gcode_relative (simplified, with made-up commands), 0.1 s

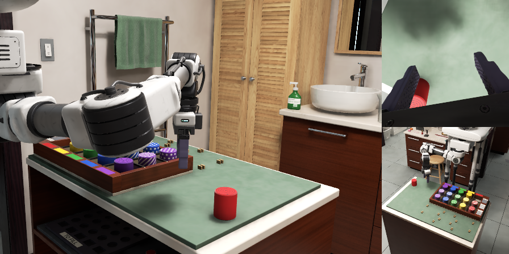R 575 -178 124, 0 1 -100, 64 77 0, 76. Base. Camera -63 -834 405, 70 69 -22, 71 -71 3

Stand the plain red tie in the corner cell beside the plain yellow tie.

G91 G1 X2.8 Y-23.3 Z-0.7
